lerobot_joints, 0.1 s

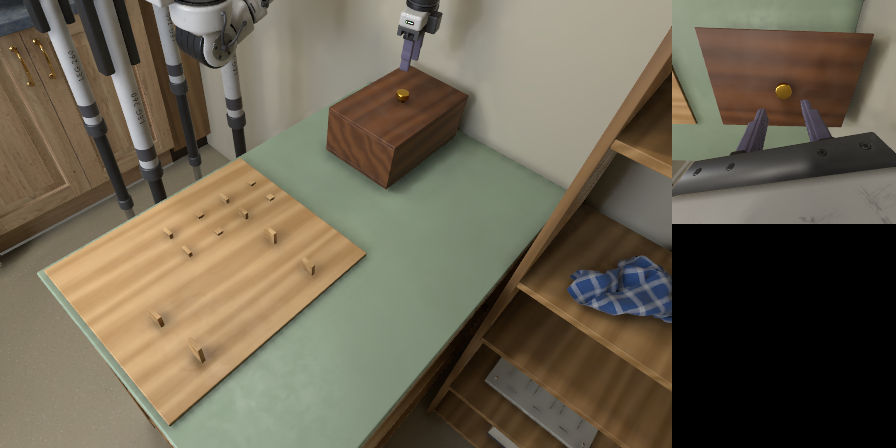R joints -90 108 71 102 68 104 152, 615 264 241, 0 0 -100, -18 98 0, 47. Torso joints 624. Base. Camera 1053 -613 770, -37 54 -76, 78 62 7
{"j1.pos": -89.6, "j2.pos": 107.6, "j3.pos": 71.0, "j4.pos": 101.8, "j5.pos": 68.2, "j6.pos": 103.9, "j7.pos": 151.7, "grip.pos": 43, "t1.pos": 624.1, "forward.pos": 0.0, "left.pos": 0.0, "turn_left.pos": 0.0}

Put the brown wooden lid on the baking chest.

{"done": true}
